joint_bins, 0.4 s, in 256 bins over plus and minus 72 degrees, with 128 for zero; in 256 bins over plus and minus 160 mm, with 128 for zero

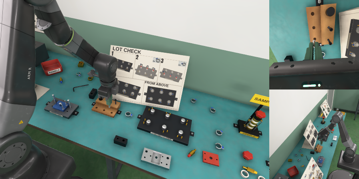R joints 8 39 102 0 39 -99, 464 -124 94, 0 0 -100, 100 1 0, 4. Torso joints 482. Base. Camera -40 -415 716, 70 23 -68, 36 -93 5

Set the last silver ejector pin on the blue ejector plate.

109 116 137 128 131 147 0 128 128 128 128
